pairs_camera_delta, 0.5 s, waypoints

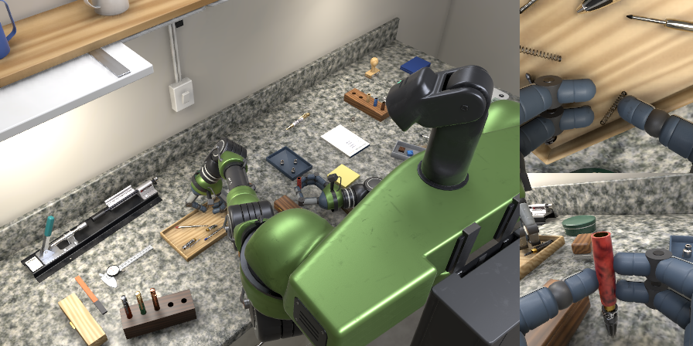R 111 38 1607, -88 -29 38, 48 -61 63, 9, tips 0 -13 129, 12 13 130, -12 13 130. L -153 116 1607, 1 72 69, -99 10 -9, 16, tips 0 17 129, 12 -16 131, -12 -16 131. Base. Camera 1206, -1 -72 -70

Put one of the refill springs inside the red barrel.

R: position x=+0 y=+0 z=+0 grip=-9 thumb thumb_x=+0 thumb_y=+4 thumb_z=-2 index index_x=+0 index_y=-4 index_z=-2 middle middle_x=+0 middle_y=-4 middle_z=-2 | L: position x=+10 y=+1 z=-1 rotation rx=+0.4 ry=+2.6 rz=+2.6 grip=+1 thumb thumb_x=+0 thumb_y=+0 thumb_z=+0 index index_x=+0 index_y=+0 index_z=+0 middle middle_x=+0 middle_y=+0 middle_z=+0 | base forward=+0 left=+0 turn_left=+0.0
